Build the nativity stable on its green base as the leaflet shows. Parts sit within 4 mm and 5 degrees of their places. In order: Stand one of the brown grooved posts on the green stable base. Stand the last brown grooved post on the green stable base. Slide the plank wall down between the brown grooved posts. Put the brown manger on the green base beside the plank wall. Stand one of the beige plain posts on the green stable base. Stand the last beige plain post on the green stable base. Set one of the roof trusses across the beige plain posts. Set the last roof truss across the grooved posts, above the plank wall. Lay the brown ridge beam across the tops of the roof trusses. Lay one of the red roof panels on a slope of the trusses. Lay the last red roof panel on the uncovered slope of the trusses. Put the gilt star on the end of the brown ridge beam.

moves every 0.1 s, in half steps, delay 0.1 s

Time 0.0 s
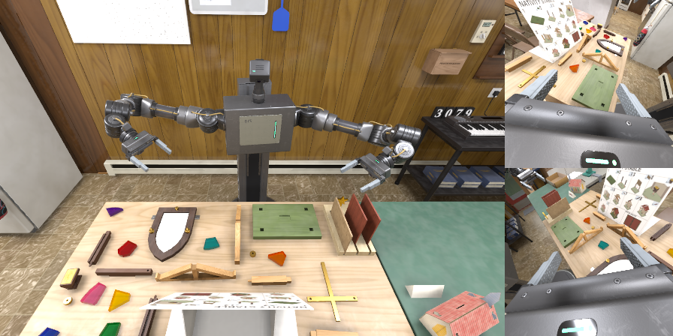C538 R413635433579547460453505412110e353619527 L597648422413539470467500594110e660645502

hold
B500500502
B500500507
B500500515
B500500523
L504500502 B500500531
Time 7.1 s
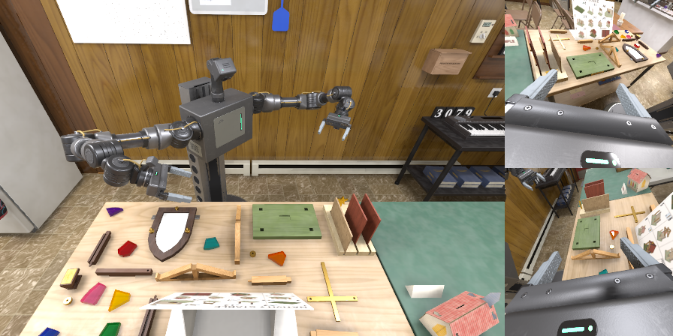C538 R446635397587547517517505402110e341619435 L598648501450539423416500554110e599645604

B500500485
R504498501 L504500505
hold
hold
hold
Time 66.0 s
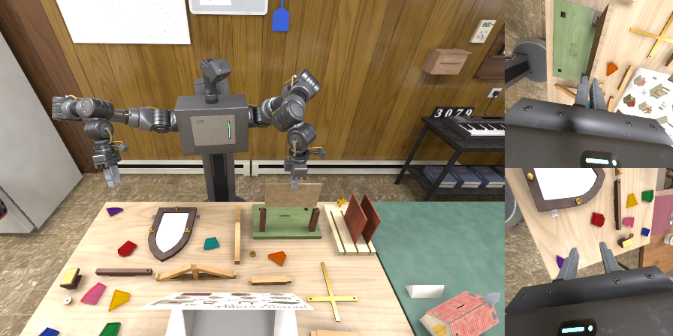C538 R365660426514591461507460408039e306607484 L541650414501600500502500400005e551577477

L498508501
L498508501
L500510500
L501510502
L501510502500498500500
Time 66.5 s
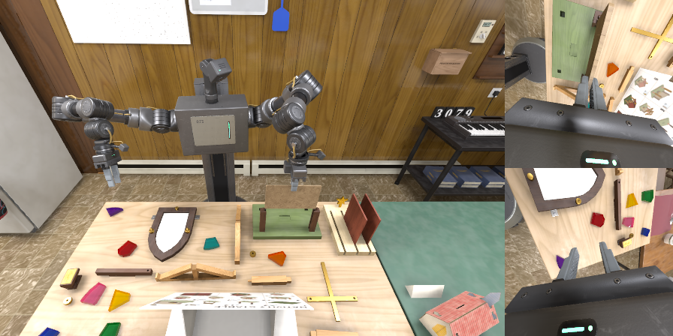C538 R365660426514591461507460408039e306607484 L541653414501600500501500400005e552578477

L501508502
L500508500
L500510500
L500510500
L500510500
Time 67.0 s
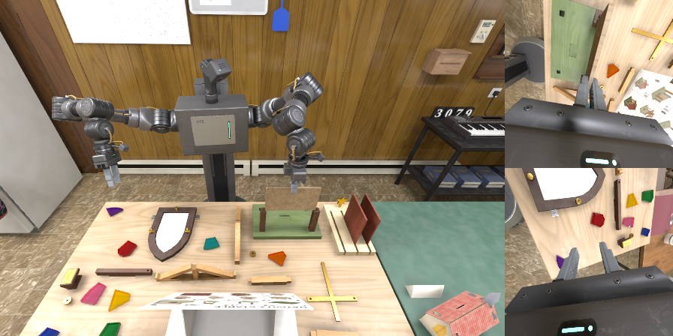C538 R365660426514591461507460408039e306607484 L541655414501600500502500400005e554579476

L500510500
L498510501
L500510500
L500508500
L500510500
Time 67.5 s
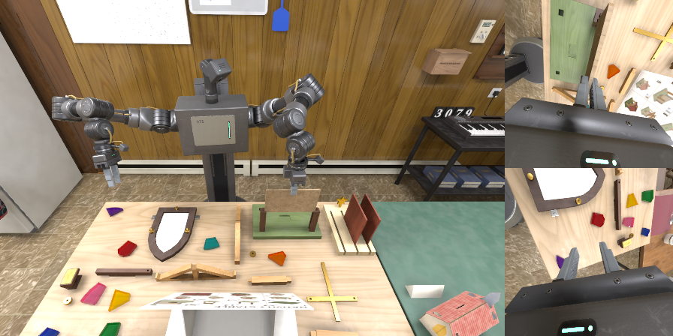C538 R365660426514591461507460408039e306607484 L541658414501600500502500400005e554580476

L498510501
L501510502
L501510502
L500510500
L500510500
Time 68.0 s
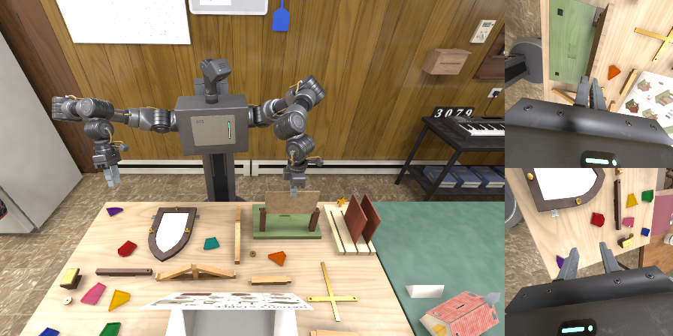C538 R365660426514591461507460408039e306607484 L541661414501600500502500400005e556582475

L500508500
L500506500
hold
hold
hold
L501510502
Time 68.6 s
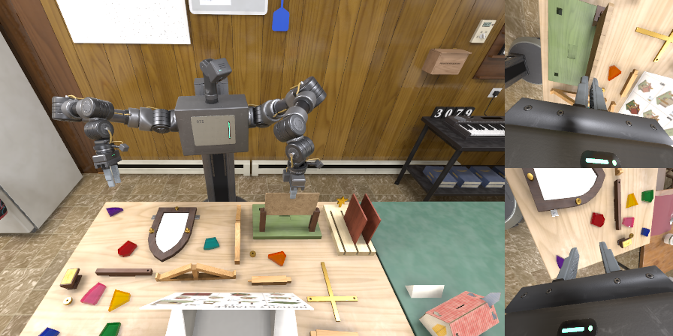C538 R365660426514591461507460408039e306607484 L541662414501600500502500400005e556583475

L501530502
L501550502
L500558500
L500558500
L498556501500502500500
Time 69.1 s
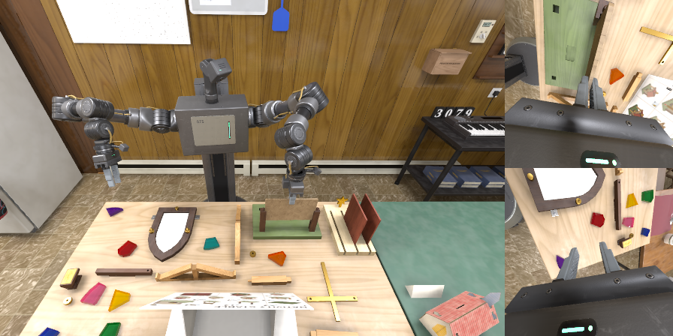C538 R365660426514591462507460408039e306607484 L541673414501600500502500400005e560589472

L498556501
L498556501
L501546502
L500526500
L500506500
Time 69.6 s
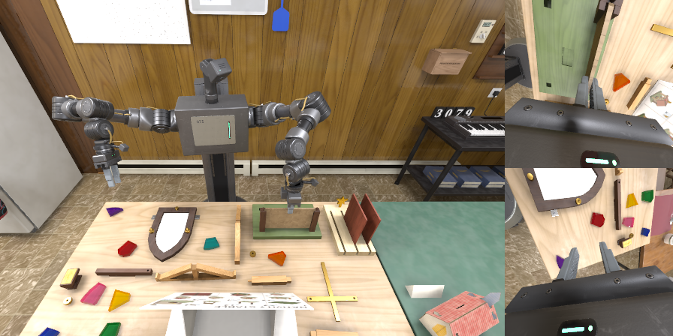C538 R365660426514591462507460408039e306607484 L541685414501600500501500400005e562595470

hold
hold
hold
L501502502
L501506502
L500508500e506514495
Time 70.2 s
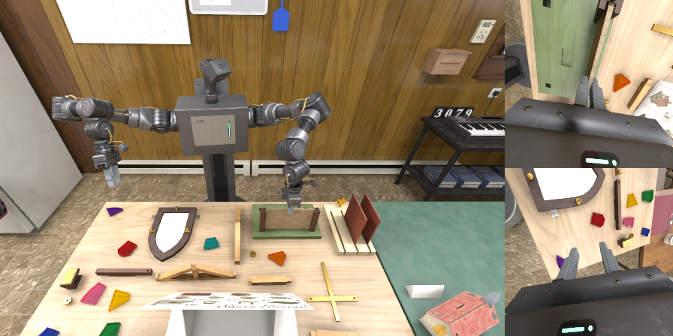C538 R365660426514591462507460408039e306607484 L541685414501600500501500400005e563596470

L500508500e508518493
L500508500
L502508499500498500500
L500504500
hold
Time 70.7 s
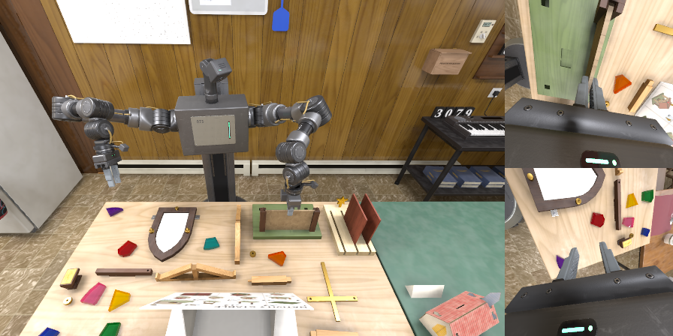C538 R365660426514591462507460408039e306607484 L541687414501600500502500400005e564599469

hold
L500500500500500500516
hold
hold
hold
